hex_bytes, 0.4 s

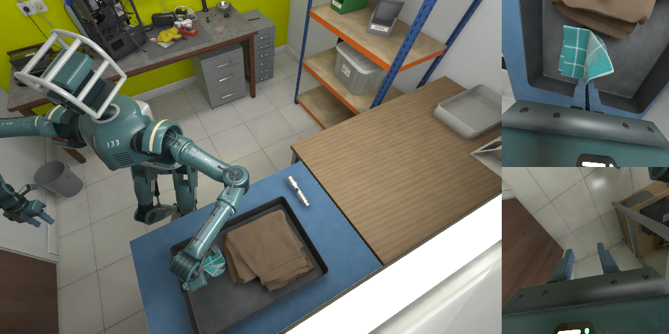R -897 898 333, 5 99 -16, 98 -1 20, 44. L -218 869 134, -5 100 8, 44 10 -90, 3. Base. Camera 1021, -4 84 54, 100 4 0

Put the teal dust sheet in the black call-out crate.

80080080080080080099C7FE896853800800800FFF800800800
